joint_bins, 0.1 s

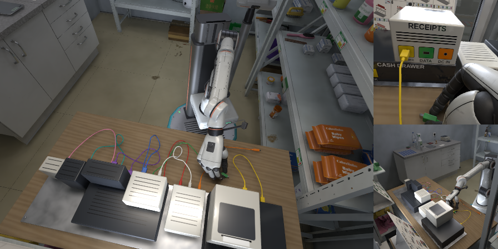R joints 25 -5 109 7 40 7, 625 -167 22, 32 34 -88, 73 -69 -1, 0, tips 21 50 177, 22 82 179, 9 62 106, -14 57 94, -30 55 85. Torso joints 175. Base. Camera 854 -434 810, -54 18 -82, 24 97 5

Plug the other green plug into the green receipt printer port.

128 128 128 128 128 128 0 128 126 127 127 129 127 128 128 128 128 128 128 128 128 128 128 128 128 128
